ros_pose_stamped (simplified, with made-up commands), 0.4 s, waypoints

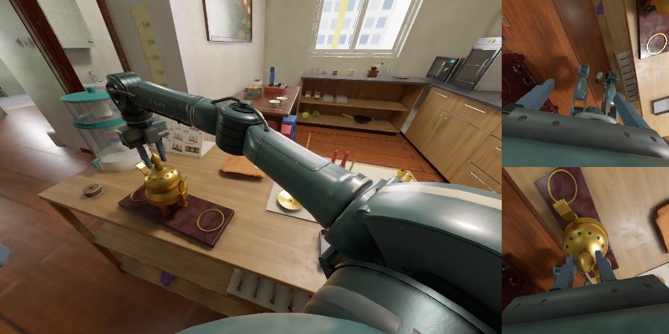R 618 -77 230, 0 0 -100, 29 -96 0, 36. L 314 160 356, 0 0 -100, 0 -100 0, 110. Base. Head -37 36. Camera 99 -53 519, 65 -49 -59, -60 -80 0
right_pose: {position: {x: 0.6184, y: -0.0772, z: 0.2299}, orientation: {x: 0.989, y: 0.148, z: 0.000, w: 0.000}}
right_gripper: {position: 0.0361}
left_pose: {position: {x: 0.3141, y: 0.1598, z: 0.3556}, orientation: {x: 1.000, y: 0.001, z: 0.000, w: 0.000}}
left_gripper: {position: 0.1100}
base: {forward: 0.0000, left: 0.0000, turn_left: 0.000}
head: {pan: -0.646, tilt: 0.629}

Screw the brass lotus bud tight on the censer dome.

right_pose: {position: {x: 0.6192, y: -0.0761, z: 0.2259}, orientation: {x: 0.994, y: 0.112, z: 0.000, w: 0.000}}
right_gripper: {position: 0.0181}
left_pose: {position: {x: 0.3142, y: 0.1598, z: 0.3554}, orientation: {x: 1.000, y: 0.001, z: 0.000, w: 0.000}}
base: {forward: -0.0001, left: -0.0001, turn_left: 0.000}
head: {pan: -0.644, tilt: 0.629}
